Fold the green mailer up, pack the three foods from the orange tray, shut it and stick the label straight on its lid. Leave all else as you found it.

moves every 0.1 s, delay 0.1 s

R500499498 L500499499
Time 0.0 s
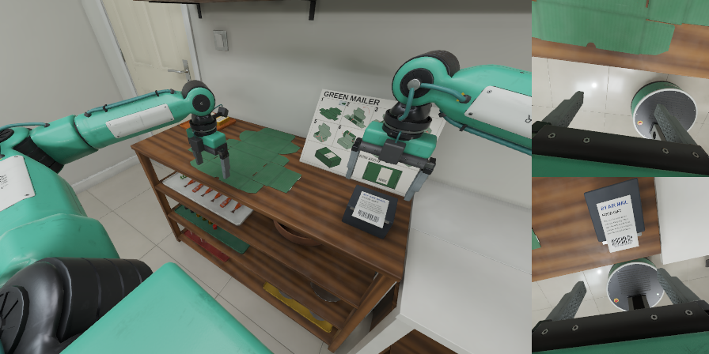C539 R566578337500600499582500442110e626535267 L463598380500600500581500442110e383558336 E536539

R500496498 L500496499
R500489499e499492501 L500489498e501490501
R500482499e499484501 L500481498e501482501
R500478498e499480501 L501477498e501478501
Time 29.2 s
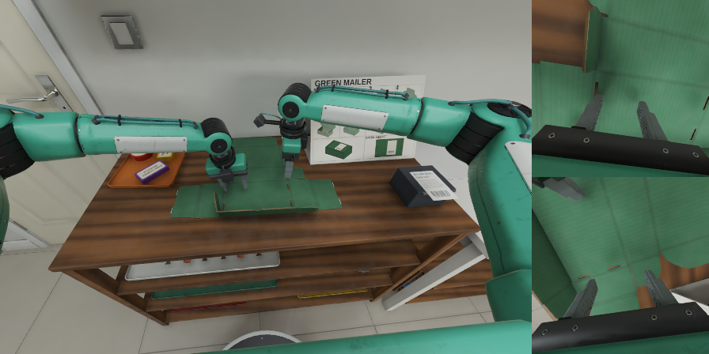C545 R526612370499600505509495599067e616553329 L481628366509599515599491506066e399547318 E495545

R525492453503511501500 L510504507508499507500
R515497447503511501485 L508508506507499506500
R508500445503510501500 L504509504504500504500
R505505445503510501480e516500488 L501508501
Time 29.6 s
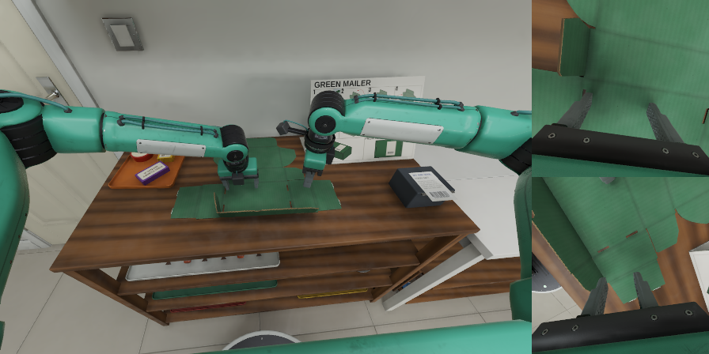C545 R536609353497599510523491597036e627553322 L485631370499597524600499507085e405546321 E495545

R502518454503511501500 L500507499
R500532466503513501485 L499506499
R497546484503512501500
R496549498503510501500 L499507499
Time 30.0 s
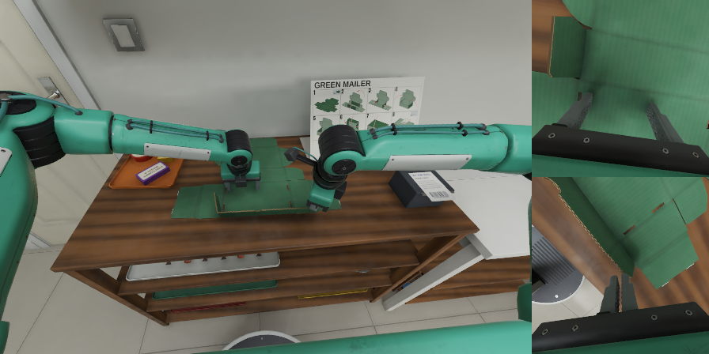C545 R538617335498599516539486591000e632556319 L486633371498597526600500507085e407547323 E495545

R497532502
hold
R499500500
hold
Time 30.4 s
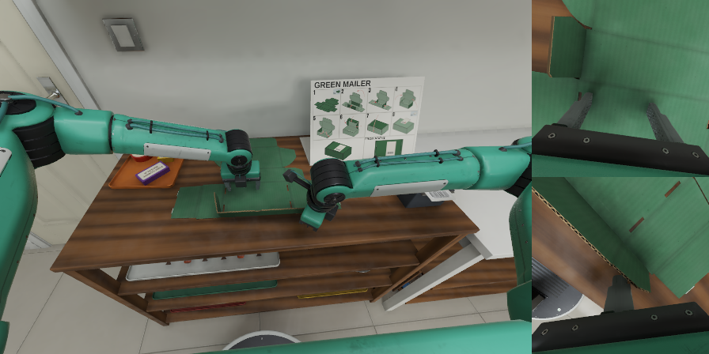C545 R537631334499598519547484587000e630564320 L486633371498597526600500507085e407547323 E495545

hold
hold
R499499500500501500500
hold
R499499500
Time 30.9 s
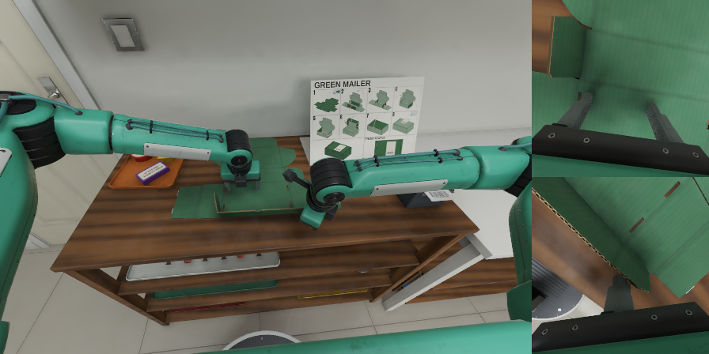C545 R536630334499598519548484586000e630564321 L486633371498597526600500507085e407547323 E495545

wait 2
R501499508500506501500
R502499516500513503500
R505499523500517504500e504499497
R506499526500518504500
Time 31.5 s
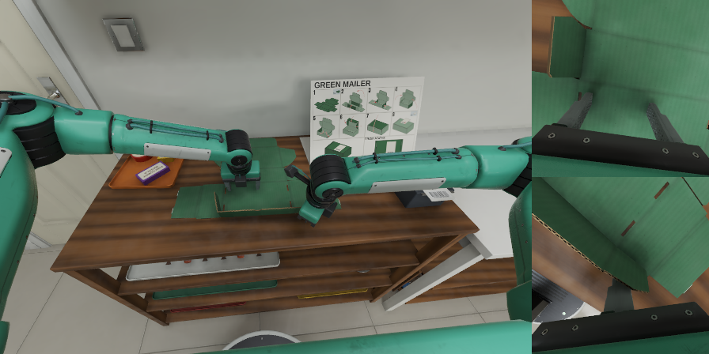C545 R537630339498598519559486580000e630564320 L486633371498597526600500507085e407547323 E495545

R501499529499518505500
R494500528499517508500
R489499524497516509500
R487499519495515509500 L499507499500500500500
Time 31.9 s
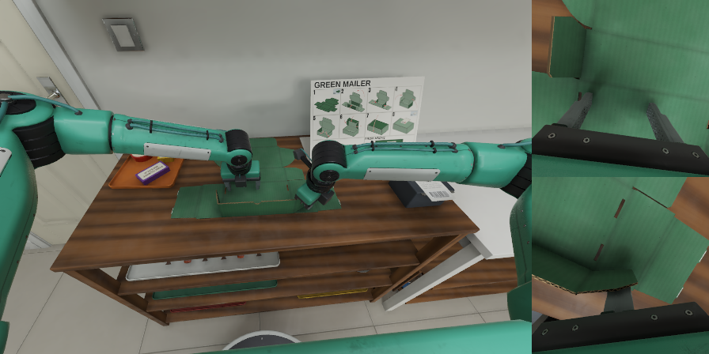C545 R536630351494598518578493562000e630566320 L486633371498597526600500507085e407547323 E495545

R481499515493515510500
R476499511493516510500
R473500506492516509500
R474500500492514508500e486507509
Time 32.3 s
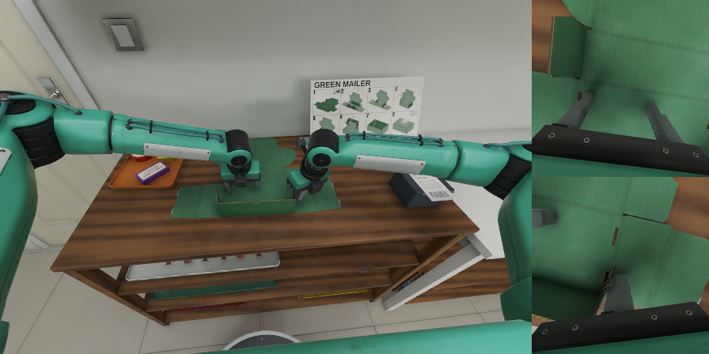C545 R528630356484598510590511542000e625570324 L486633371498597526600501507085e407547323 E495545

R475499495492514508500e489505507
R478499491491514508500
R480500485491514507500
R483500482491513507500
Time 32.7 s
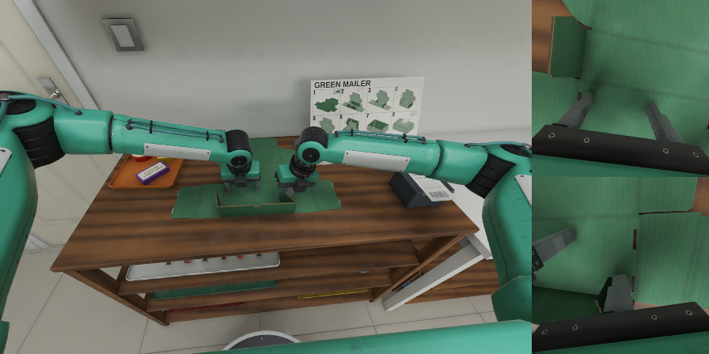C545 R518630354474597501595525519000e621572326 L486633371498597526600501507085e407547323 E495545

R490500487494508504500
R497500496
R500499506
R502499515500500499500
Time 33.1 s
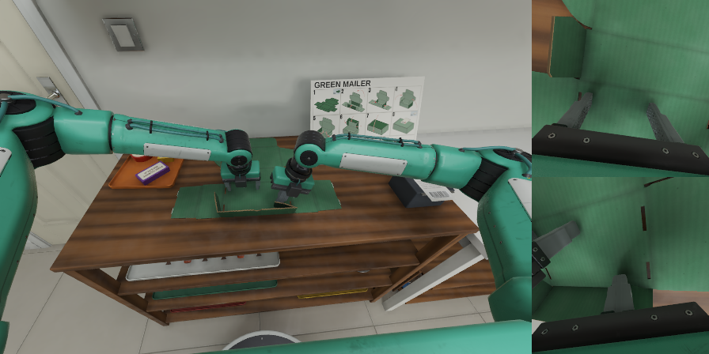C545 R515630350470595497595530508000e621574326 L486633371498597526600501507085e407547323 E495545

R504499521500500497500
R505498523501500495500
R506497524501500494500
R508497526501500493500
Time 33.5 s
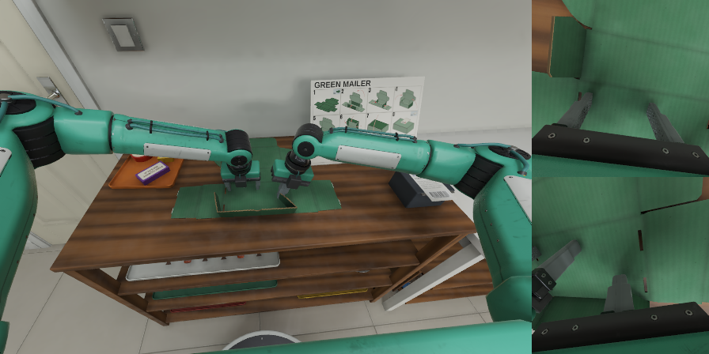C545 R517630359475597498596526508000e617572328 L486633371498597526600501507085e407547323 E495545

R519496531501500492500e492488506
R531496535501500491500
R540497535501500491500
R543501531501500491500
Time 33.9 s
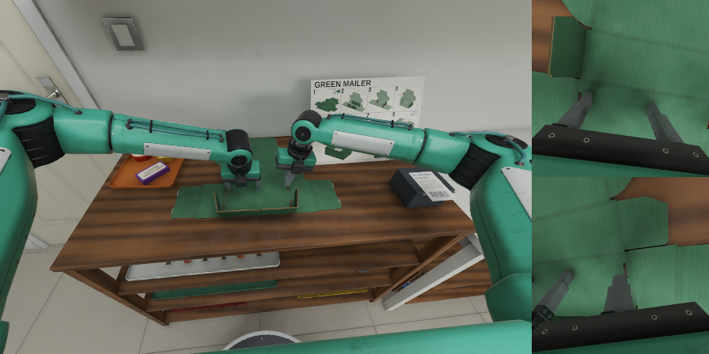C545 R526628373486599499599514508000e616568329 L486632371498597526600501507085e407547323 E495545

R543509530501500490500
R537516527501500491500e497499502
R521514517500500494500
R507508506
